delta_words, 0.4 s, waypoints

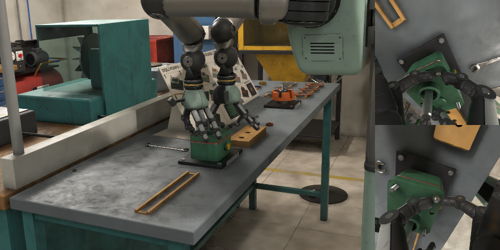R 114 418 1563, 0 100 1, 100 0 -8, 12, tips 0 -16 129, 23 99 132, 0 13 130, -23 97 134. L 8 418 1504, -1 100 0, -53 0 85, 12, tips 0 16 129, 23 -100 131, 0 -13 130, -23 -100 131. Base. Camera 511, -1 25 97, 100 4 0

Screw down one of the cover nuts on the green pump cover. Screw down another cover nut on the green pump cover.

R right 0 ccw 7 close 12t500510495i500498501m500485492r500501499 L down 1 ccw 7 close 12t500490495i500503502m500516491r500503503 B500500500
